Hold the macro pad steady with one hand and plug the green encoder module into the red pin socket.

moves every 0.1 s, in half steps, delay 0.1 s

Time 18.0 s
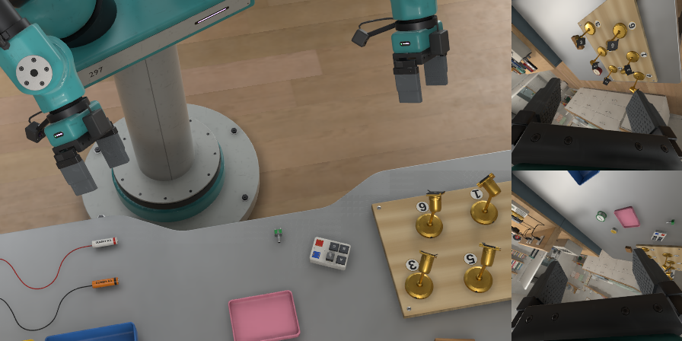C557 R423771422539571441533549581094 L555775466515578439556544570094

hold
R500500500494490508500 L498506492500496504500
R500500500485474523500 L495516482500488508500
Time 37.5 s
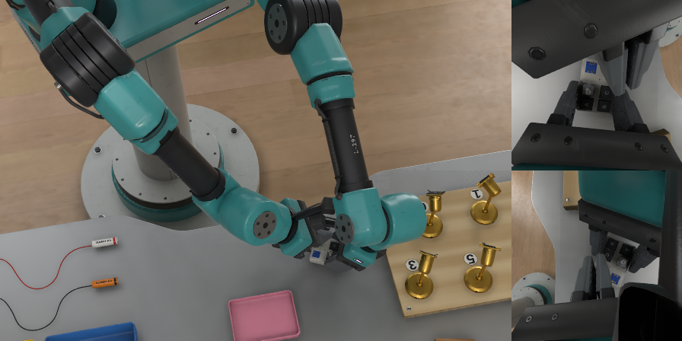C557 R514839431566572520528500404005 L520845426455588513527500596049

hold
hold
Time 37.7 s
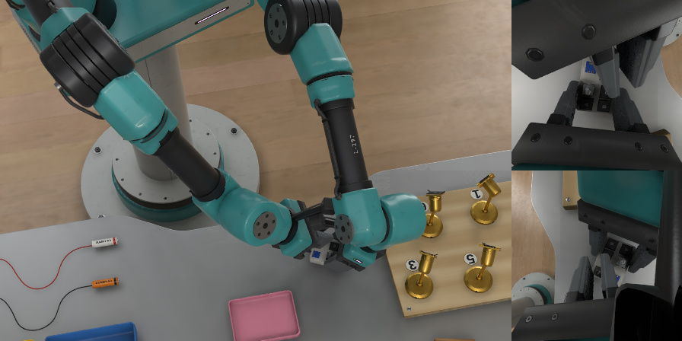C557 R514839431566572520528500404018 L520845426455588513527500596049

R500498500 L500500500500500500521
R498484500
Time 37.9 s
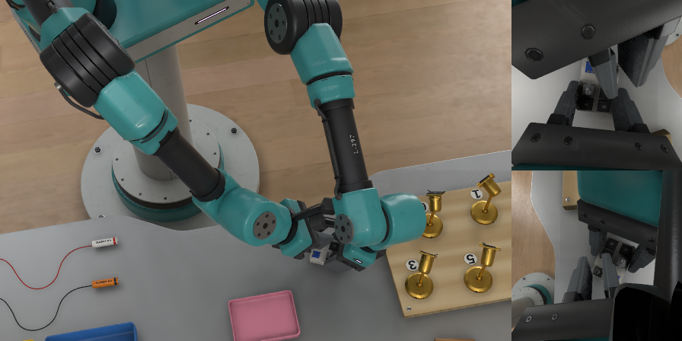C557 R514839431566572520528500404018 L520845426455588513527500596049

R496466500 L500498500
R486452497 L496478504
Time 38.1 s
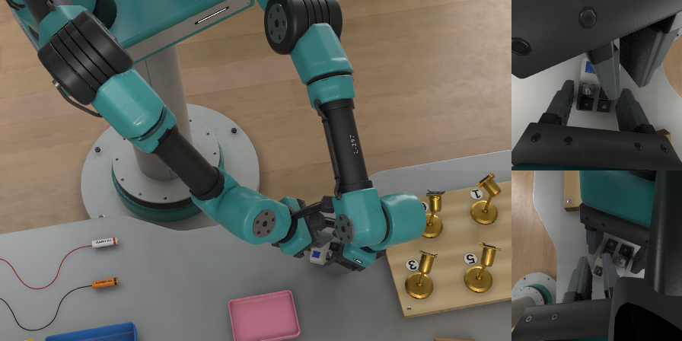C557 R513837431566572520528500404018 L520845426455588513527500596065

R474444491 L490454510
R465440490 L481430519
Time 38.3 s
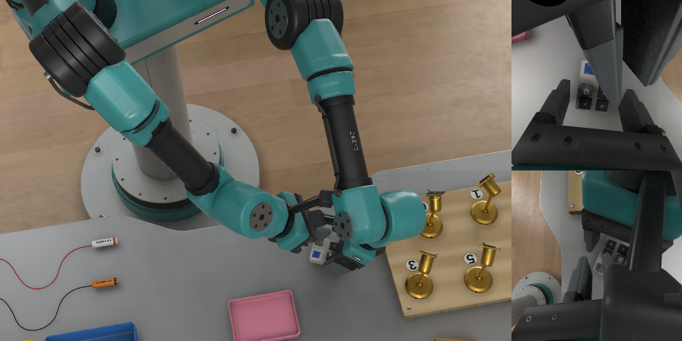C557 R511831431566572520528500404018 L519842426455588513527500596070

R463442490 L473418525
R470454491 L477430523
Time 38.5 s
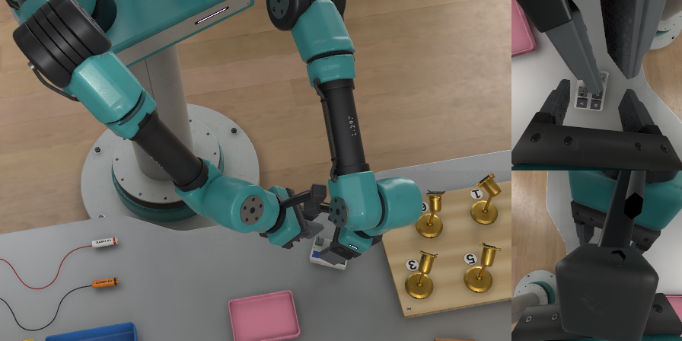C557 R507824430566572519528500404018 L516834429455588513527500596070

R480468493 L485452519
R492486496 L492476508
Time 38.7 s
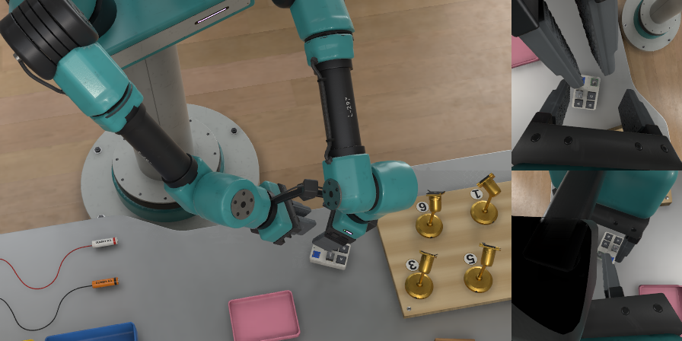C557 R504820429566572519528500404018 L514827431455588513527500596070

R498498500 L498492502
hold
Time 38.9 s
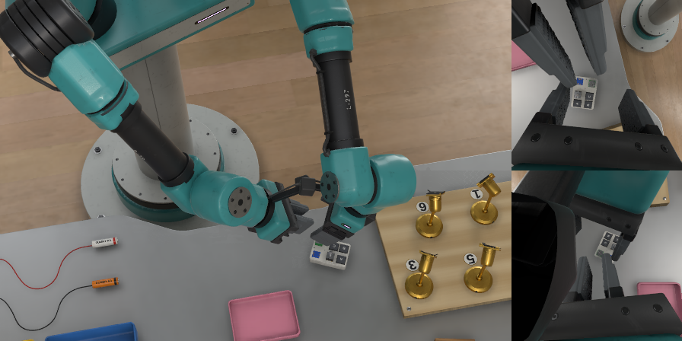C557 R504819428566572520528500404018 L514825432455588513527500596070

hold
R500500500
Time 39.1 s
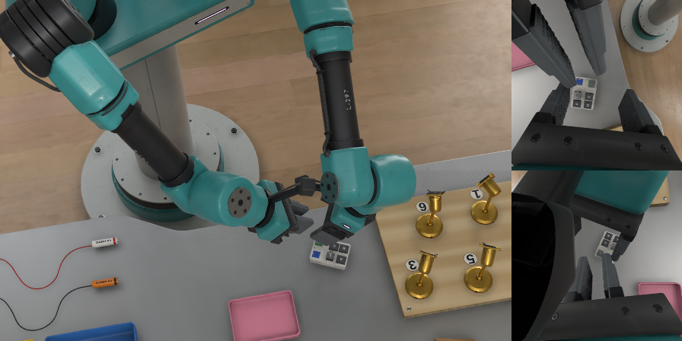C557 R504819428566572520528500404018 L514825432455588513527500596070

hold
hold
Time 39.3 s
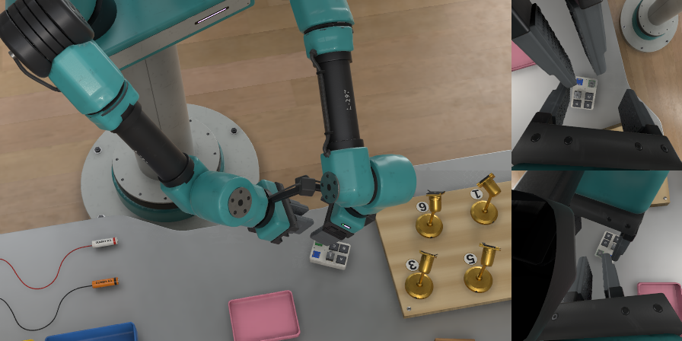C557 R504819429566572520528500404018 L514825432455588513527500596070

hold
hold
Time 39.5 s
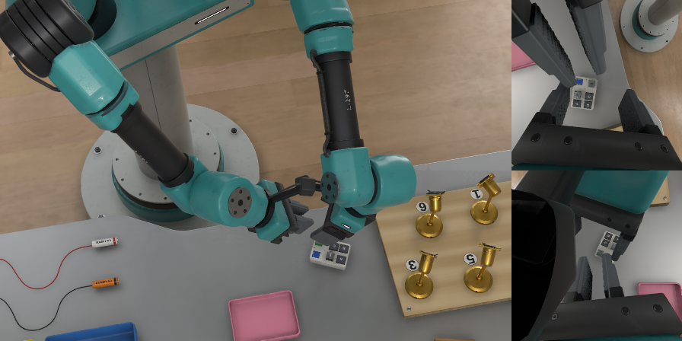C557 R504819428566572520528500404018 L514825432455588513527500596070

hold
hold
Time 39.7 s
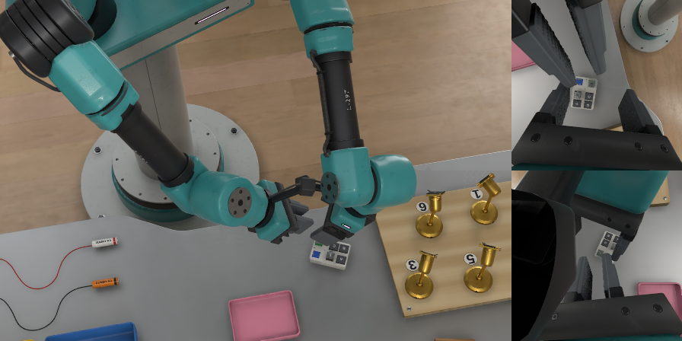C557 R504819428566572520528500404018 L514825432455588513527500596070

done
